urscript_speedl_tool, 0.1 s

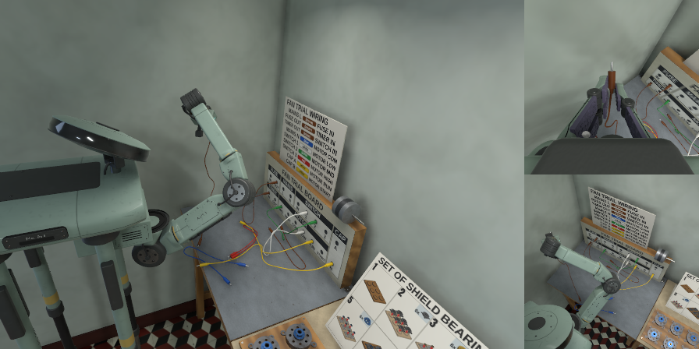R -184 437 1224, 16 68 72, 98 0 -22, 11. Base. Camera 867, 3 46 89, 100 -7 0

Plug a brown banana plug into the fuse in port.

speedl(in_tool([0.000, 0.000, 0.000, 0.00, 0.00, 0.00]), a=5)
rq_move(253)
set_base([0.000, 0.000, 0.00])
